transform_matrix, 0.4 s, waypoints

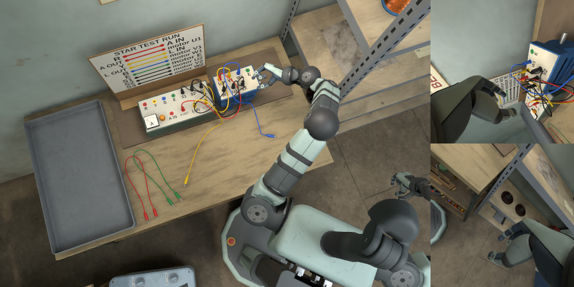R 383 -258 970, -29 -16 -95, 80 50 -33, 17, tips 13 18 105, 13 60 106, 5 36 62, -8 34 55. L 487 382 1125, -58 50 -64, -63 -77 -2, 17, tips 13 -19 105, 13 -60 106, 5 -37 63, -8 -34 56. Base. Camera -37 300 2268, 21 10 -97, 43 -90 0
right matrix: -0.521 0.804 -0.285 0.383 0.853 0.497 -0.158 -0.258 0.014 -0.326 -0.945 0.970; gripper: 0.017; thumb: 0.013 0.018 0.105; index: 0.013 0.060 0.106; middle: 0.005 0.036 0.062; ring: -0.008 0.034 0.055
left matrix: 0.510 -0.633 -0.582 0.487 -0.394 -0.774 0.496 0.382 -0.764 -0.024 -0.644 1.125; gripper: 0.017; thumb: 0.013 -0.019 0.105; index: 0.013 -0.060 0.106; middle: 0.005 -0.037 0.063; ring: -0.008 -0.034 0.056
base: 0.000 0.000 0.000

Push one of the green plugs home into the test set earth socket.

right matrix: -0.522 0.804 -0.285 0.383 0.853 0.496 -0.161 -0.255 0.012 -0.327 -0.945 0.971; thumb: 0.013 0.019 0.105; middle: 0.004 0.036 0.063; ring: -0.008 0.033 0.056
left matrix: 0.511 -0.633 -0.582 0.487 -0.396 -0.774 0.494 0.386 -0.763 -0.022 -0.646 1.124; thumb: 0.013 -0.018 0.105; index: 0.013 -0.060 0.105; ring: -0.008 -0.034 0.055
base: -0.015 0.021 0.156
